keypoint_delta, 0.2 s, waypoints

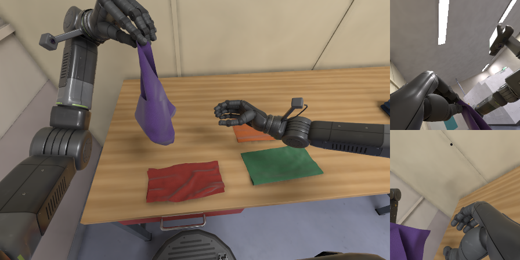R 81 374 366, -98 11 -16, -16 1 99, 40, tips 15 19 124, 21 74 126, 4 74 125, -12 74 121, -28 76 109. L -102 138 332, 78 38 -51, -32 93 20, 0, tips 14 -42 125, 20 -54 127, 5 -44 123, -12 -47 122, -28 -49 109. Base. Head -6 49. Camera 1389, 0 77 63, 100 0 0

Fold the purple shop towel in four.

R485502513514498470499498476t500500500i500500500r500500500l500500500 L503500495491500486490500485t503474489i500518493m500502499l500500500 B500500500
